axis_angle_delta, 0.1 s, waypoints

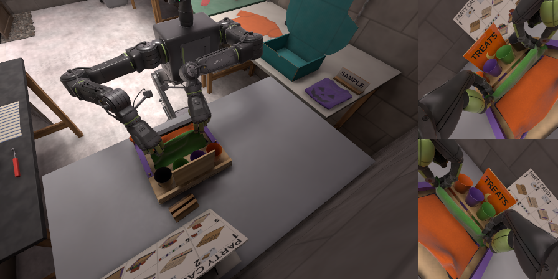R 464 -384 107, 8 0 -100, 95 31 8, 0, tips 16 43 122, 23 56 125, 6 57 124, -10 43 56, -22 42 51. L 456 -203 107, 7 0 -100, -97 24 -7, 0, tips 16 -43 122, 23 -56 124, 6 -56 124, -10 -43 56, -22 -42 51. Base. Camera 874 -416 725, -47 30 -83, 53 85 1

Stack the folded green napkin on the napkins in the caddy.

right position: -1.7 0.0 -1.1; rotation: -0.33 0.64 -0.70 0.7; thumb: 0.0 0.8 -0.3; index: -0.1 -0.5 -0.2; middle: 0.0 -0.4 -0.2; ring: 0.0 0.0 0.0; little: 0.1 -0.1 0.1
left position: -1.7 0.0 -1.1; rotation: -0.50 0.86 -0.05 0.5; thumb: 0.0 -0.8 -0.3; index: -0.1 0.5 -0.2; middle: 0.0 0.4 -0.2; ring: 0.0 0.0 0.0; little: 0.1 0.0 0.0
base: 0.0 0.0 0.0
